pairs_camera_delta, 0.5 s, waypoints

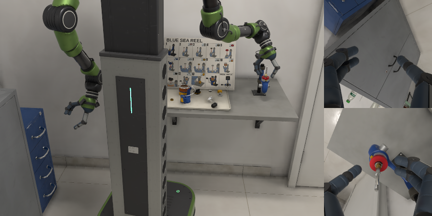R 541 -175 1781, 5 91 42, -63 -30 72, 59, tips 0 -39 138, 12 37 140, -12 38 140. L -428 54 1632, -70 66 28, 53 74 -42, 72, tips 0 45 145, 12 -44 146, -12 -44 146. Base. Camera 1567, 0 -89 -45

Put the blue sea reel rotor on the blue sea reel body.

R: position x=-78 y=-50 z=-22 rotation rx=+0.2 ry=-16.3 rz=-7.2 grip=+54 thumb thumb_x=+0 thumb_y=-27 thumb_z=+7 index index_x=+0 index_y=+27 index_z=+6 middle middle_x=+0 middle_y=+27 middle_z=+6 | L: position x=+0 y=+0 z=+0 rotation rx=+0.0 ry=+0.0 rz=-0.1 grip=+1 thumb thumb_x=+0 thumb_y=+0 thumb_z=+0 index index_x=+0 index_y=+0 index_z=+0 middle middle_x=+0 middle_y=+0 middle_z=+0
